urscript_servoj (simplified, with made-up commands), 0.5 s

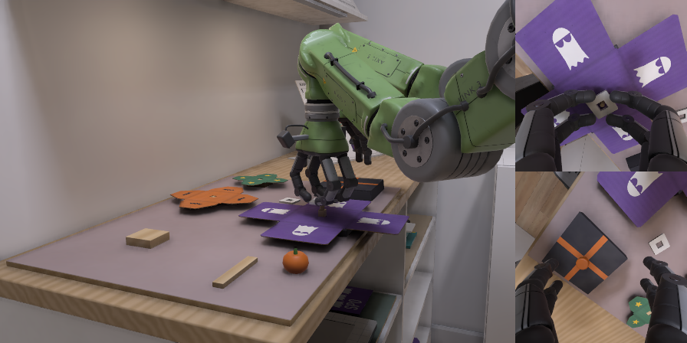R joints 18 -36 90 59 118 151 55, 418 -305 945, 0 0 -100, 71 70 0, 124, tips 19 -70 147, 18 70 146, -18 70 146, -18 -70 146. L joints -42 -15 59 74 111 158 -60, 370 -63 908, 0 -1 -100, 84 -54 1, 17, tips 19 18 131, 18 -15 131, -18 -14 131, -18 15 131. Torso joints 727. Base. Camera 106 732 1124, 43 -88 -18, -90 -44 -2
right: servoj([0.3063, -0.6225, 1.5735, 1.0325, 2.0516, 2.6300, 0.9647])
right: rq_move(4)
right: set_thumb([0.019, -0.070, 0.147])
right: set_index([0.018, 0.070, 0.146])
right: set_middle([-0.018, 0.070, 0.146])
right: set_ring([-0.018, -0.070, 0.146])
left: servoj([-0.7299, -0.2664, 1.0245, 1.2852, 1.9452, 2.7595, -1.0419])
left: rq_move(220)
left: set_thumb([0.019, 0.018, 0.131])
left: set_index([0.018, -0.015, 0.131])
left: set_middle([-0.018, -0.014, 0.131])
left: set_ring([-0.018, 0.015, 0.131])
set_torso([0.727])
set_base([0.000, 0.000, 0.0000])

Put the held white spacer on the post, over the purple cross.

right: servoj([0.3061, -0.6217, 1.5698, 1.0345, 2.0535, 2.6277, 0.9670])
right: rq_move(5)
right: set_index([0.018, 0.069, 0.147])
right: set_middle([-0.018, 0.071, 0.146])
right: set_ring([-0.018, -0.071, 0.146])
left: servoj([-0.6898, -0.2667, 1.0040, 1.2774, 2.0702, 2.6920, -0.9991])
left: rq_move(251)
left: set_thumb([0.018, 0.016, 0.129])
left: set_index([0.019, -0.010, 0.128])
left: set_middle([-0.017, -0.010, 0.129])
left: set_ring([-0.017, 0.008, 0.128])
